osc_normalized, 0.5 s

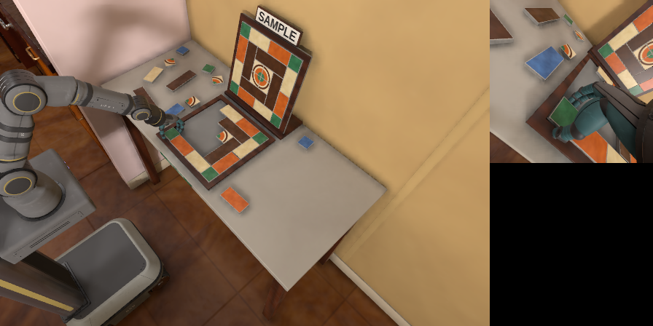R 538 -32 26, -12 -1 -99, 99 -2 -12, 53, tips 13 7 105, 18 72 105, 3 72 106. Base. Camera 225 -781 960, 38 41 -83, 74 -67 1

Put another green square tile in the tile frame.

[-0.038, 0.000, 0.001, 0.000, 0.000, 0.000, -0.31, -0.006, -0.001, 0.000, 0.000, 0.000, 0.000, 0.000, 0.000, 0.000, 0.000, 0.000, 0.000]
